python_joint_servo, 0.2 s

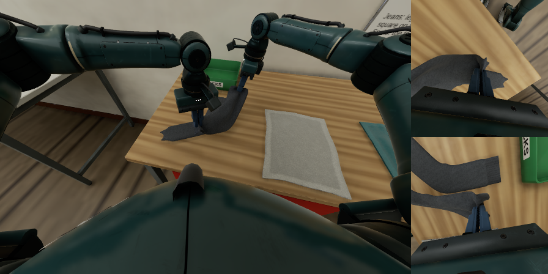R joints 96 30 -96 63 101 -82 -38, 603 -195 948, 6 13 -99, 94 -34 1, 4. L joints 102 13 -99 95 101 -84 -87, 419 -9 947, 0 0 -100, -21 98 0, 4. Torso joints 352. Base. Head -5 52. Camera 104 -6 1273, 61 -5 -79, -9 -100 0
right.servo_j([1.678, 0.524, -1.683, 1.098, 1.760, -1.437, -0.666])
right.gripper.move(0.004)
left.servo_j([1.775, 0.234, -1.720, 1.663, 1.761, -1.458, -1.524])
left.gripper.move(0.004)
torso.move(0.352)
base.move(0.000, 0.000, 0.000)
head.move(-0.085, 0.909)

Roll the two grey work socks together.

right.servo_j([1.668, 0.534, -1.669, 1.142, 1.737, -1.371, -0.616])
right.gripper.move(0.006)
left.servo_j([1.776, 0.255, -1.730, 1.637, 1.762, -1.496, -1.589])
left.gripper.move(0.000)
